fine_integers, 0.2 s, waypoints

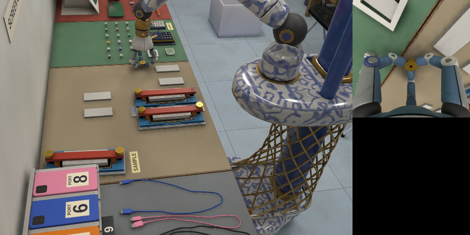R 523 -303 7, 0 0 -100, -8 100 -1, 20, tips 0 -19 131, 16 9 132, -15 8 132. Base. Camera 687 1029 892, -18 -73 -66, -98 19 7
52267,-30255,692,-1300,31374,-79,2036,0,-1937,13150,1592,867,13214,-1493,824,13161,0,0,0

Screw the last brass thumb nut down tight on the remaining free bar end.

51275,-28755,1864,-1281,31370,-99,577,0,-1450,12895,762,467,12746,-725,432,12673,1,-8,-1
